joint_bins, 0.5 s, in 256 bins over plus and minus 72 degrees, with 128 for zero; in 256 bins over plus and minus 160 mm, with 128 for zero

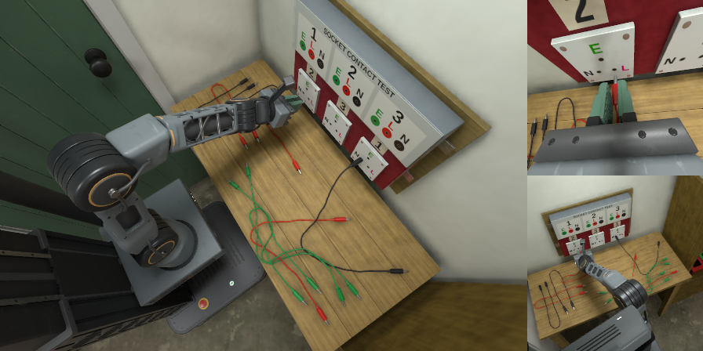R joints -13 8 118 62 -14 126, 588 83 920, 87 -1 -49, -2 -100 -1, 12. Torso joints 315. Base. Camera 294 -270 1541, 15 33 -93, 82 -56 -7

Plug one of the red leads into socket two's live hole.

129 131 123 135 131 120 0 128 128 128 128
